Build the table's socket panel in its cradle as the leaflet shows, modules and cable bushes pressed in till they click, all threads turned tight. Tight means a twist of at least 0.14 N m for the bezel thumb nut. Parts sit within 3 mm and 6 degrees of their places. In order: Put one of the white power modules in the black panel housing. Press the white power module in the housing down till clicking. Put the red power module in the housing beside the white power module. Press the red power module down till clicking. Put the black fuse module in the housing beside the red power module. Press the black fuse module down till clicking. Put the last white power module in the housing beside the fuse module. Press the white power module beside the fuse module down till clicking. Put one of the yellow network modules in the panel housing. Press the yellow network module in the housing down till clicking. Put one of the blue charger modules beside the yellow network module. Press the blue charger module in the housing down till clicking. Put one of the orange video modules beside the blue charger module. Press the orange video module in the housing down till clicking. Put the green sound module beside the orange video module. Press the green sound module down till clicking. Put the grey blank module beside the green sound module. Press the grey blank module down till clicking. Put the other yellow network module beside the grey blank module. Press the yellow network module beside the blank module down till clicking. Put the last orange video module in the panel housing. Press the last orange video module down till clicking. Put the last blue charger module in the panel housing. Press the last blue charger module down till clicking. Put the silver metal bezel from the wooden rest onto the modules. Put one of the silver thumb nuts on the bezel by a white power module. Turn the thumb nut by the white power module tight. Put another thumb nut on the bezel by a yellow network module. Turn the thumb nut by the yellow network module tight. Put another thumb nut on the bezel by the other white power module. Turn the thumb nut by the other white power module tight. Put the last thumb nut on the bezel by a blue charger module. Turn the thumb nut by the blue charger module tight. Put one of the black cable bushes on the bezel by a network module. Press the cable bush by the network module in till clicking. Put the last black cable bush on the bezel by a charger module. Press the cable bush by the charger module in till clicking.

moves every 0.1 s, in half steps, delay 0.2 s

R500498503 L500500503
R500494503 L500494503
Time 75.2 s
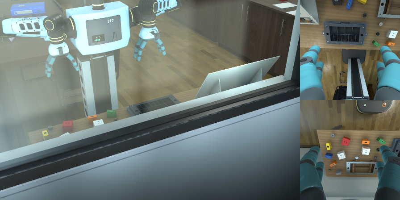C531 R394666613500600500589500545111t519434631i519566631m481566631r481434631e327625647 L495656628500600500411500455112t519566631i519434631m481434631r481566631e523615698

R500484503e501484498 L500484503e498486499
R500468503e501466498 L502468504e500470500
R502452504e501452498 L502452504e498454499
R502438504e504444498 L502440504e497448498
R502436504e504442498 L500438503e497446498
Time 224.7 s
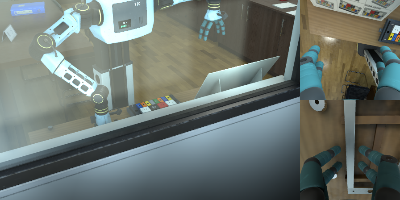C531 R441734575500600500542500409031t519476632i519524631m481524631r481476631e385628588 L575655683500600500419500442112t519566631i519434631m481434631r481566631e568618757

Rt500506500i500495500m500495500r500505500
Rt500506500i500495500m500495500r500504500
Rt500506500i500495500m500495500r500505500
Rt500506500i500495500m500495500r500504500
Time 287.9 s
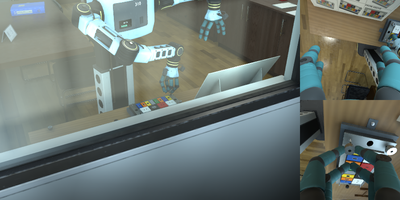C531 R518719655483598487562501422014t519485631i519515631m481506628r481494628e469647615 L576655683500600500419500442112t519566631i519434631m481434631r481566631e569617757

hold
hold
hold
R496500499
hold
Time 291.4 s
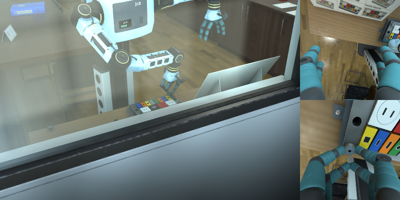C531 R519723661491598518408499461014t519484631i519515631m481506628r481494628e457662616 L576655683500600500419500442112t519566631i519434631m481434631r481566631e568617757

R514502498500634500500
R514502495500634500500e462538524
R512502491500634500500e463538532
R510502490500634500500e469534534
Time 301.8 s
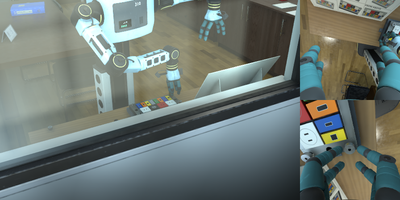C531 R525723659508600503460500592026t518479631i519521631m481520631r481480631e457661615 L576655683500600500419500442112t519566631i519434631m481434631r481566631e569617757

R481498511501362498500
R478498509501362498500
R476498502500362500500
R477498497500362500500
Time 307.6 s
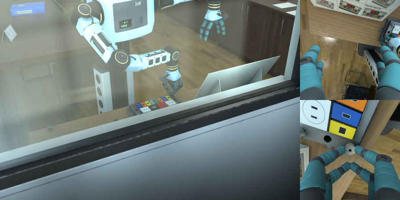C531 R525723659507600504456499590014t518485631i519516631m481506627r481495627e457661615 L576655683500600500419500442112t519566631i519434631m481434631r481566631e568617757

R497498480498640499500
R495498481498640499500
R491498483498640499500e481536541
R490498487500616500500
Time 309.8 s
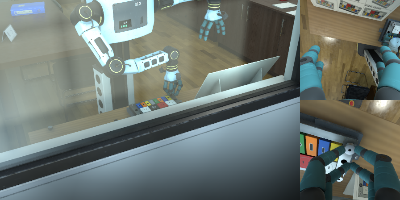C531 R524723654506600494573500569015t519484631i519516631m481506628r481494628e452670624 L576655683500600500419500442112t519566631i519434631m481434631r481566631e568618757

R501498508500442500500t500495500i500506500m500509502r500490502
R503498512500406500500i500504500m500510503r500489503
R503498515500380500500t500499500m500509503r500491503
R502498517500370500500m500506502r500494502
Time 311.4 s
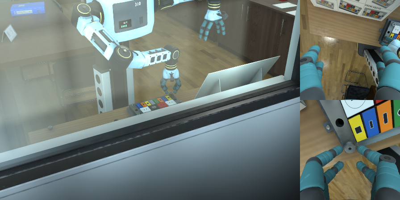C531 R520722662498600508403500476027t519479631i519522631m481521631r481478631e463651610 L576655683500600500419500442112t519566631i519434631m481434631r481566631e568618757

R485498486500368500500
R488498486500368500500e516476499
R491498483500368500500e513478500
R495500481500368500500
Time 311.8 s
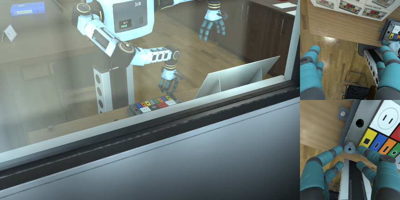C531 R517722659493600504451500413027t519479631i519522631m481521631r481478631e466646609 L576655683500600500419500442112t519566631i519434631m481434631r481566631e568618757

R500498480500368500500
R502498481500368500500
R506498482500368500500
R509498484500368500500
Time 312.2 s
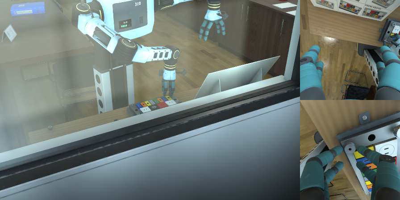C531 R517722655492600496539500408027t519479631i519522631m481521631r481478631e468641609 L576655683500600500419500442112t519566631i519434631m481434631r481566631e568617757

R514498488500368500500
R516498492500370500500
R516498495500370500500
R517500498500368500500
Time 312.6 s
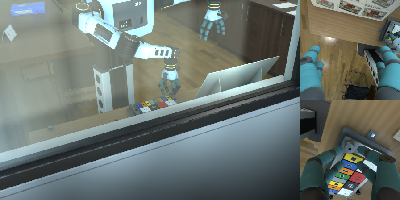C531 R520722653497600492594500465027t519479631i519522631m481521631r481478631e471636609 L576655683500600500419500442112t519566631i519434631m481434631r481566631e568617757

R518502503500366500500
R515504507500372500500
R509502504500412500500
R503500502500456500500
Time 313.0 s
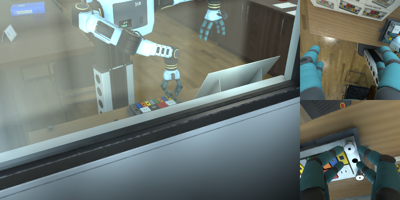C531 R523722653503600492594500535027t519479631i519522631m481521631r481478631e472633610 L576655683500600500419500442112t519566631i519434631m481434631r481566631e568617757

hold
hold
hold
R496500502t500506500i500494500m500495500r500505500
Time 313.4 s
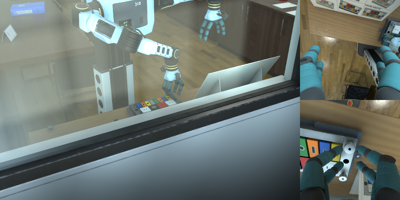C531 R524723653505600493580500560027t519479631i519522631m481521631r481478631e473632610 L576655683500600500419500442112t519566631i519434631m481434631r481566631e568617757

R496502502
R497502500500504500500t500506500i500494500m500495500r500505500
R496500499500508500500t500501500i500494500m500495500r500505500
R496500499500518500500t500504498i500495498m500496498r500505498
R493500500500532500500t500510496i500486494m500488495r500512495
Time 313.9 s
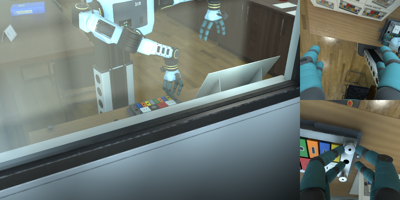C531 R524723653505600493580500559018t519483632i519517632m481517631r481483631e473632610 L576655683500600500419500442112t519566631i519434631m481434631r481566631e568617757

R487500497498568499500t500516493i500479490m500482491r500518491e492514497
R482498497498604499500t500516493i500477489m500482491r500518491e490522497
R478498499500630500500t500516493m500488494r500512494
R477498500500638500500
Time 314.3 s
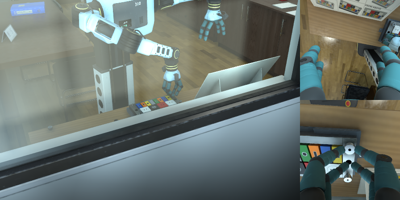C531 R523723653503600492594500535015t518485631i519516631m481506627r481494627e472634609 L576655683500600500419500442112t519566631i519434631m481434631r481566631e568617757

R478498506500640500500
R480498510500640500500
R482498514500640500500
R485498516500640500500
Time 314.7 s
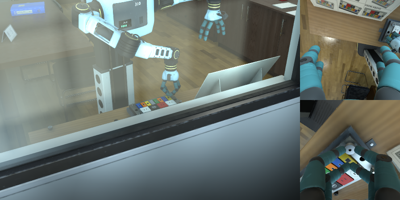C531 R519723653496600492589500454014t518485630i519515631m481506627r481494627e470639609 L576655683500600500419500442112t519566631i519434631m481434631r481566631e568617757

R488498519500640500500
R491498521498640499500
R497498520498640499500
R501498521500640500500e482536504
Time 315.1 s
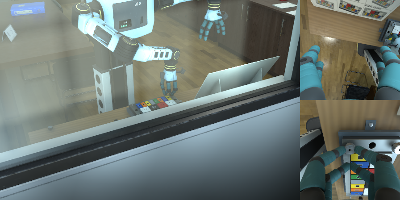C531 R517723656491600498522500403014t518485630i519516631m481506627r481494627e467643609 L576655683500600500419500442112t519566631i519434631m481434631r481566631e568617757

R505498519500640500500
R509498517500640500500
R512498514500640500500
R514498511498640499500
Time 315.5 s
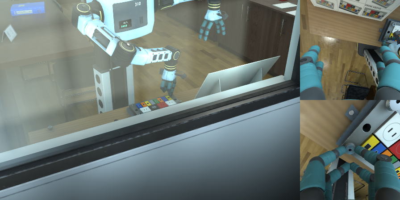C531 R518723660492600505441500420014t518485630i519516631m481506627r481494627e464649610 L576655683500600500419500442112t519566631i519434631m481434631r481566631e569618757

R517498508498640499500
R518498503498640499500
R517498498498640499500e479534514
R516498495500640500500
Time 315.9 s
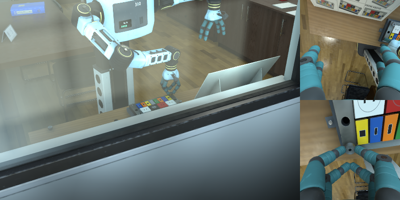C531 R521723662499600509400499493014t518485630i519516631m481506627r481494627e461654611 L576655683500600500419500442112t519566631i519434631m481434631r481566631e569618757

R514498491500640500500
R513498487498640499500
R508498483498640499500
R503498482498640499500
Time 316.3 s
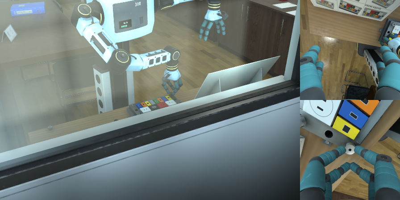C531 R524723660505600507430499571014t518485630i519516631m481506627r481494627e458660614 L576655683500600500419500442112t519566631i519434631m481434631r481566631e569618757

R499498482498640499500
R496498482498640499500
R492498481498640499500
R488498483500632500500
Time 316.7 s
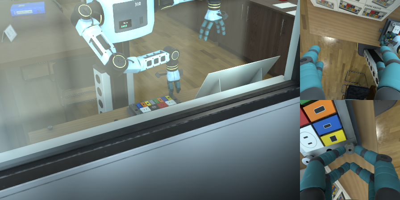C531 R526723657509600500508499600014t518485630i519516631m481506627r481494627e454666619 L576655683500600500419500442112t519566631i519434631m481434631r481566631e568618757

R490498490500592500500
R494498495500548500500t500515495i499477489
hold
Rt500513496i499480491m500492497r500508497
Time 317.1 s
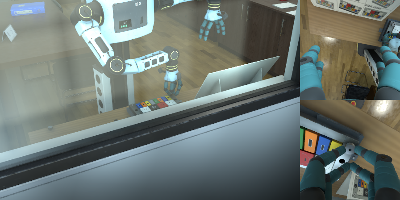C531 R524723654506600495571499571014t518485630i519515631m481506627r481494627e452670623 L576655683500600500419500442112t519566631i519434631m481434631r481566631e569618757

Rt500508498i499486495m500499500r500502500
Rt500505499i500491497m500501501r500500501
R497496500t500502499i500497499m500500499r500500499
R497496500500498500500t500499500i500501500m500500499r500500499
R499496502500492500500t500497499i500503499m500502499r500498499
R500496503500478500500t500496500i500504500m500504500r500496500
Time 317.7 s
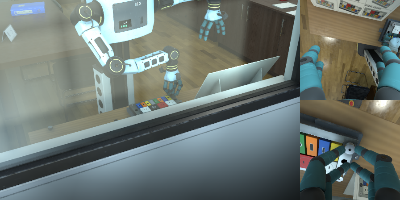C531 R524723654506600494573499568016t518484632i519517631m481507628r481493628e452670623 L576655683500600500419500442112t519566631i519434631m481434631r481566631e569618757

R504496508500442500500t500495500i500505500m500509502r500491502
R505496514498404499500t500497500i500503500m500510503r500490503
R502498517500380500500m500509503r500491503
R501498518500372500500m500506502r500493502
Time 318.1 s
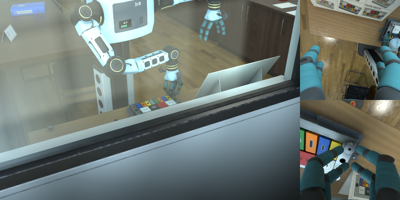C531 R525722655507600495556500583025t518479631i519521631m481513628r481488628e453668621 L576655683500600500419500442112t519566631i519434631m481434631r481566631e569618757

R498498519500370500500m500504501
R495498519502368501500
R491498518502368501500
R488498516502368501500
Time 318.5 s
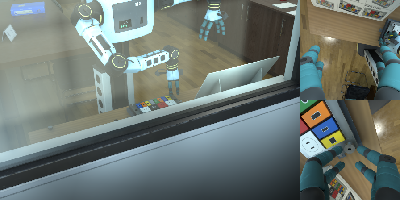C531 R526722658509600501481500598027t518478631i519522631m481520630r481480631e457662616 L576655683500600500419500442112t519566631i519434631m481434631r481566631e569618757

R483498512501368498500
R481498511501368498500e513476487
R480498507502368501500
R478498506502368501500
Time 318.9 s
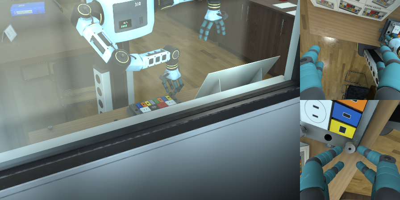C531 R524722661505600507416500554027t518478631i519522631m481521631r481479631e460657612 L576655683500600500419500442112t519566631i519434631m481434631r481566631e569618757

R477498500500368500500
R478498496500370500500
R480498490500370500500
R481500488500368500500
